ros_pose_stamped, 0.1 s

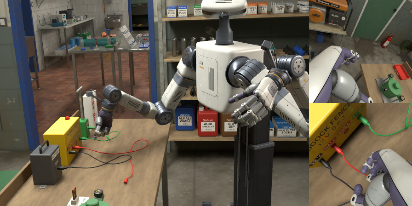R 571 -275 109, 50 51 -70, -9 -78 -62, 13, tips 17 27 107, 18 67 108, 6 43 74, -10 41 66, -21 39 60. L 326 492 426, 73 -44 -52, -46 -88 11, 96, tips 15 12 123, 21 -106 124, 4 -106 125, -13 -107 122, -28 -104 102. Base. Camera 949 1422 782, -36 -89 -29, -92 38 -4
right_pose: {position: {x: 0.5713, y: -0.2750, z: 0.1089}, orientation: {x: -0.914, y: 0.126, z: -0.230, w: 0.309}}
right_gripper: {position: 0.0134}
right_thumb: {thumb_x: 0.0172, thumb_y: 0.0269, thumb_z: 0.1065}
right_index: {index_x: 0.0176, index_y: 0.0671, index_z: 0.1077}
right_middle: {middle_x: 0.0059, middle_y: 0.0434, middle_z: 0.0739}
right_ring: {ring_x: -0.0099, ring_y: 0.0405, ring_z: 0.0664}
right_little: {little_x: -0.0212, little_y: 0.0391, little_z: 0.0595}
left_pose: {position: {x: 0.3263, y: 0.4920, z: 0.4260}, orientation: {x: 0.854, y: -0.181, z: 0.461, w: 0.162}}
left_gripper: {position: 0.0960}
left_thumb: {thumb_x: 0.0150, thumb_y: 0.0120, thumb_z: 0.1231}
left_index: {index_x: 0.0211, index_y: -0.1056, index_z: 0.1242}
left_middle: {middle_x: 0.0040, middle_y: -0.1062, middle_z: 0.1253}
left_ring: {ring_x: -0.0126, ring_y: -0.1069, ring_z: 0.1215}
left_little: {little_x: -0.0282, little_y: -0.1044, little_z: 0.1022}
base: {forward: 0.0000, left: 0.0000, turn_left: 0.000}

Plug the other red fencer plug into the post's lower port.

right_pose: {position: {x: 0.5538, y: -0.2330, z: 0.1095}, orientation: {x: -0.930, y: 0.000, z: -0.244, w: 0.274}}
right_gripper: {position: 0.0138}
right_thumb: {thumb_x: 0.0173, thumb_y: 0.0270, thumb_z: 0.1065}
right_index: {index_x: 0.0176, index_y: 0.0670, index_z: 0.1077}
right_middle: {middle_x: 0.0057, middle_y: 0.0434, middle_z: 0.0744}
right_ring: {ring_x: -0.0099, ring_y: 0.0406, ring_z: 0.0664}
right_little: {little_x: -0.0210, little_y: 0.0390, little_z: 0.0596}
left_pose: {position: {x: 0.3262, y: 0.4919, z: 0.4263}, orientation: {x: 0.854, y: -0.181, z: 0.461, w: 0.162}}
